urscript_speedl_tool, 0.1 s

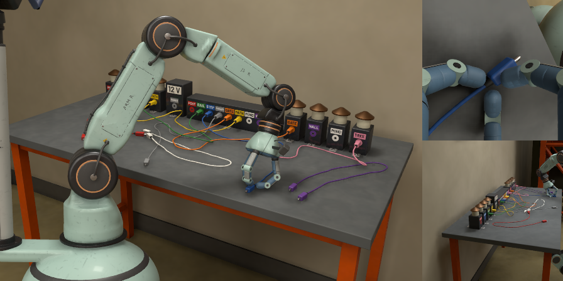R 123 575 1108, -27 88 -40, -96 -24 12, 18, tips 0 -16 133, 14 9 132, -15 9 133. Base. Camera 582, 1 37 93, 100 -2 0

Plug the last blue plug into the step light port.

speedl(in_tool([-0.007, -0.002, 0.016, 0.00, 0.00, 0.00]), a=5)
rq_move(223)
set_thumb([0.000, 0.000, 0.000])
set_index([0.000, 0.000, 0.000])
set_middle([0.000, 0.000, 0.000])
set_base([0.000, 0.000, 0.00])
